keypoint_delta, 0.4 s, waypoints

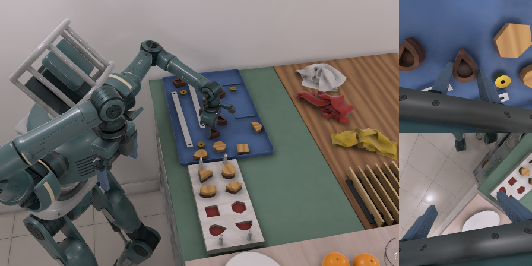R -195 796 728, 0 100 0, 47 0 88, 110. L 51 1210 1316, 0 100 0, -42 0 -91, 43. Base. Camera 1239, 0 68 73, 100 0 0

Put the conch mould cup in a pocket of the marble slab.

L500487499504500509495500489 B500500500
